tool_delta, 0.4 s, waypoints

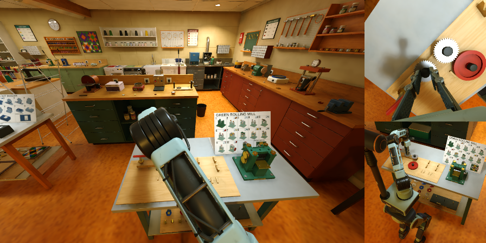R -149 599 525, -1 100 0, 89 1 -45, 27. Base. Camera 677, 0 54 84, 100 0 0

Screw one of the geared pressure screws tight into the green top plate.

R511522447500500489492 B500500500
